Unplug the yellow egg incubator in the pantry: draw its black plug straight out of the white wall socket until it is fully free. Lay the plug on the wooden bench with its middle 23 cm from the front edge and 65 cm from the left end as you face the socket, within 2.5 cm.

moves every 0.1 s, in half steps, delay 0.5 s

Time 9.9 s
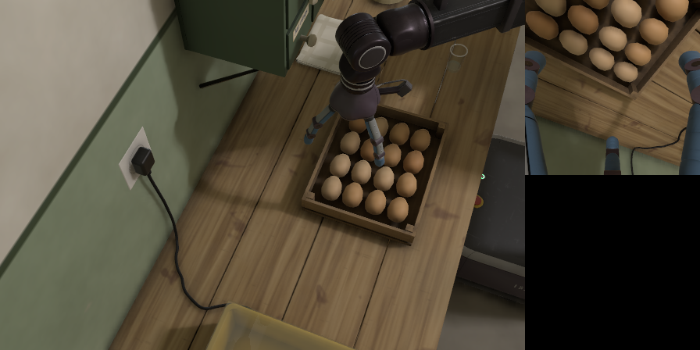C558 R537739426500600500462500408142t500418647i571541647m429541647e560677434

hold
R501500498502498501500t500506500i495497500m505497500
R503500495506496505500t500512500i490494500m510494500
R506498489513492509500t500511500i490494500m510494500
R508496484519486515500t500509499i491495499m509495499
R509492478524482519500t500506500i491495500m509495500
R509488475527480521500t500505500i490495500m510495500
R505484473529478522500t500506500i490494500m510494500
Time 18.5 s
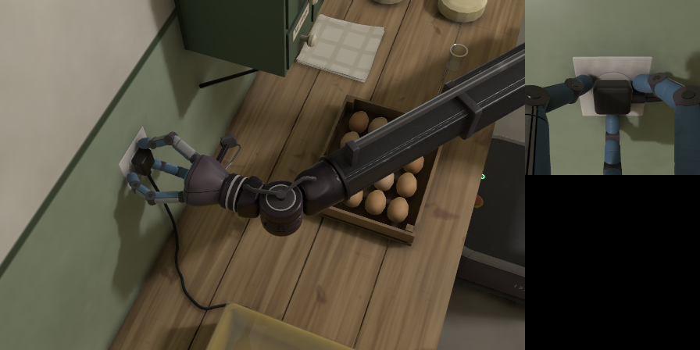C558 R446709392408500539481587454048t500469647i528516647m472516647e524709381

Rm504498500
Rm504497500
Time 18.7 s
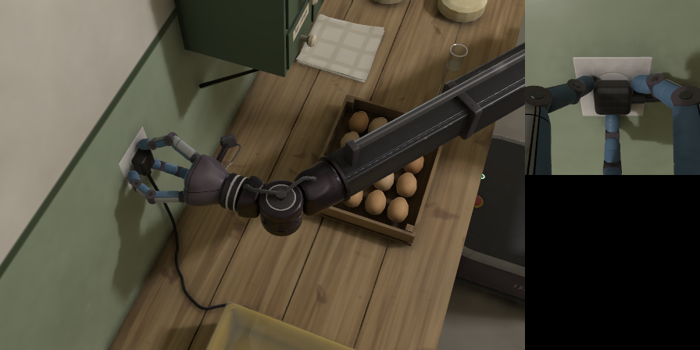C558 R446709392408500539481587454045t500469647i527516647m474515646e524709381

Rt500501500i498499500m501499500
Rt500516495i480489492m518490491
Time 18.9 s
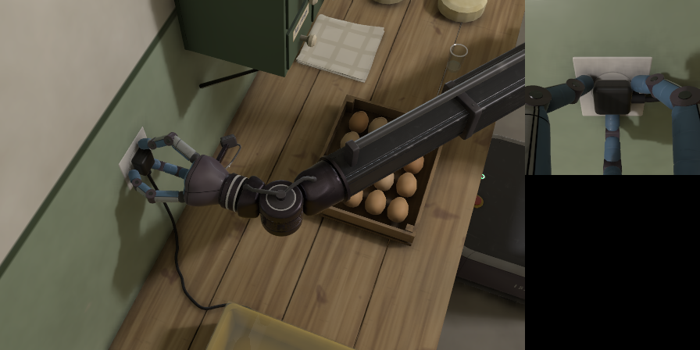C558 R446709392408500539481587454045t500468647i528516647m477513647e524709381

R499500502500500500500t500530486i464480478m533481476
Rt500537478i457475465m542476462
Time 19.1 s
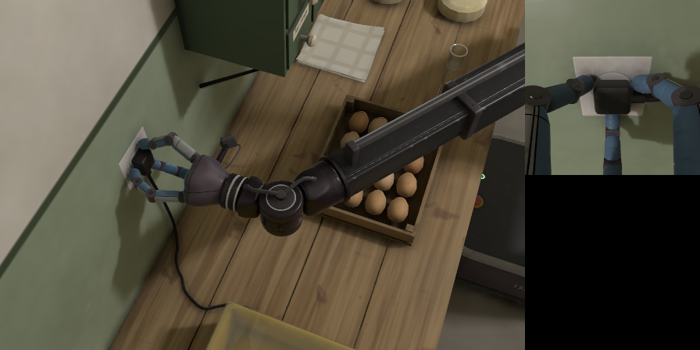C558 R446709392408500538481587454043t500468647i528516647m479512647e524709381

Ri458475466m540477463
Rm539477464
Rt500534480i459474467
Rm539477465
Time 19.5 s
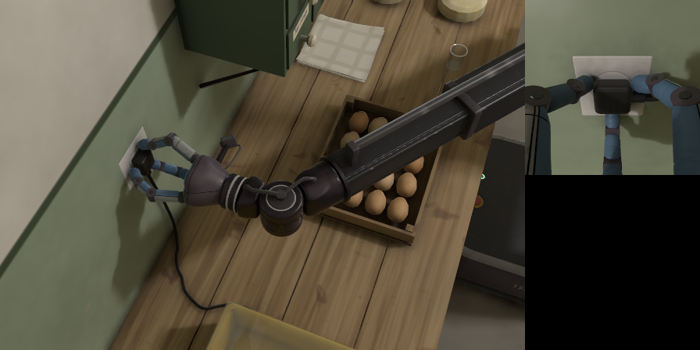C558 R446709392408500538481587454037t500471646i525515646m481511646e524709381

hold
hold
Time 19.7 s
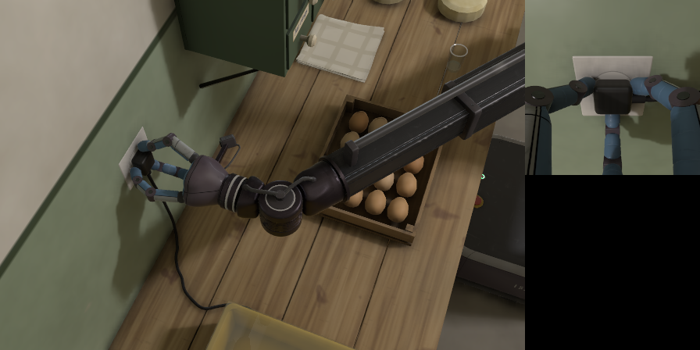C558 R446709392408500538481587454035t500473645i524515646m482511645e524709381

R507500499
R513500498
R521500495
R527500492
R538500488
R550500483
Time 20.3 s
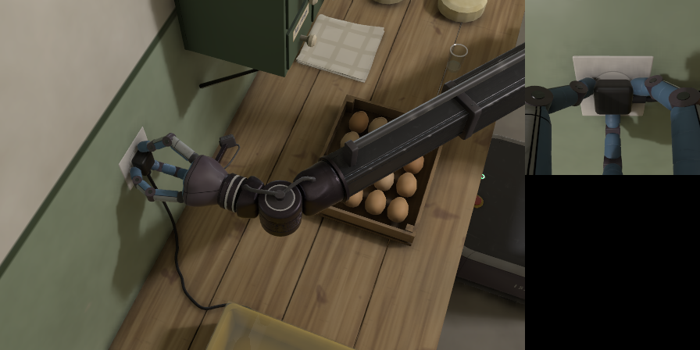C558 R446709392408500538481587454035t500473645i524515646m482511645e524709381

R560500477
R551500480
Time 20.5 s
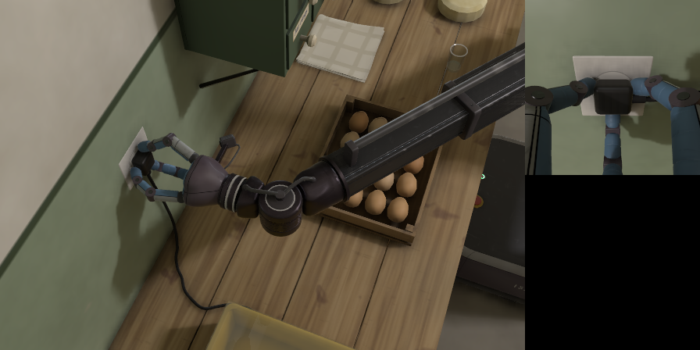C558 R446709392408500538481587454035t500473645i524515646m482511645e524709381

R536500487
R527500492500500500500
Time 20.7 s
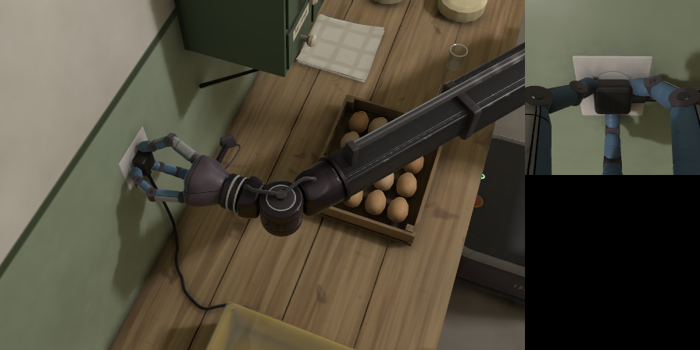C558 R447709392408500538481587454035t500473645i524515646m482511645e525709381

R517500493
R508500497
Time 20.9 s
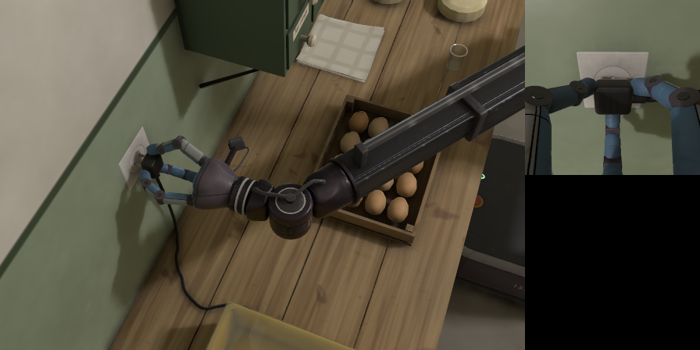C558 R453709389408500538481587454035t500473645i524516646m482511645e531709379

hold
hold
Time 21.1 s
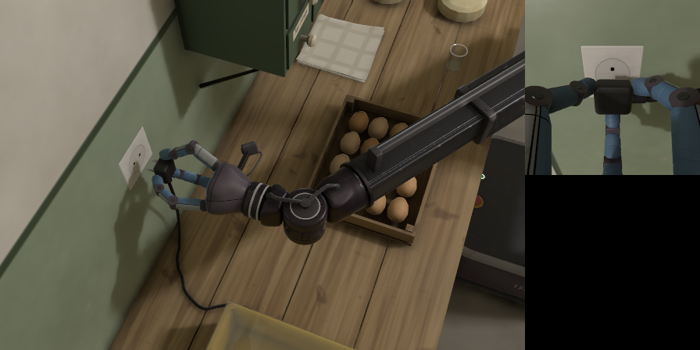C558 R457709387408500538481587454035t500473645i524516646m482511645e534709378

hold
R506500497495504502500
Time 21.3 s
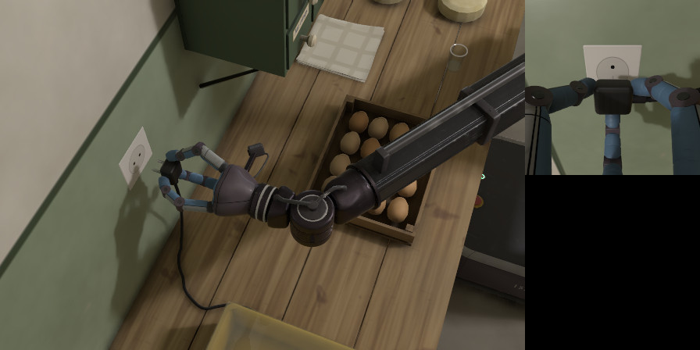C558 R459709387408500538481587454035t500473645i524516646m482511645e536709377

R517502493488508505500
R533504485477516508500
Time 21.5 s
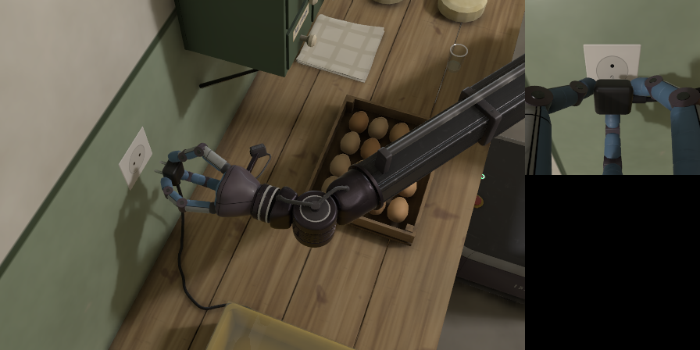C558 R459709387408500538481587454035t500473645i524516646m482511645e537709377

R542508481469520511500
R549510476467524512500
R551514477464526513500
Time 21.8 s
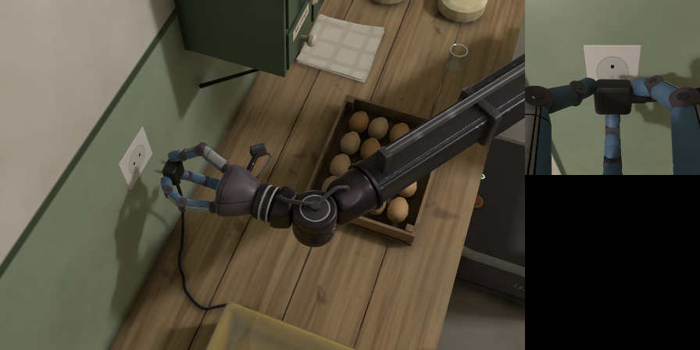C558 R459709387408500539481586453035t500473645i524516646m482511645e536709377

R551518477464526513500
R551520477464526513500
